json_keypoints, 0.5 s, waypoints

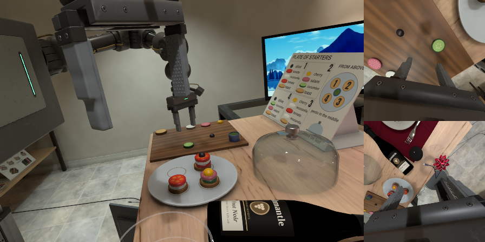R 431 -213 305, 0 0 -100, -64 -77 0, 110. L 477 354 77, -1 -1 -100, -82 -58 1, 61. Base. Camera 464 -450 349, 0 95 -30, 99 -5 -15
{"right": {"points": [431.1, -213.0, 425.3, 472.9, -162.8, 305.5, 389.3, -262.4, 305.1]}, "left": {"points": [477.8, 354.9, 197.1, 444.0, 330.8, 77.4, 510.2, 377.6, 76.8]}, "base": [0.0, 0.0, 0.000]}

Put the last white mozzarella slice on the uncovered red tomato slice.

{"right": {"points": [430.9, -213.1, 425.1, 472.8, -163.0, 305.3, 389.1, -262.5, 305.0]}, "left": {"points": [501.8, 497.3, 172.6, 468.5, 473.6, 52.7, 534.6, 520.5, 52.5]}, "base": [0.1, 0.0, 0.000]}
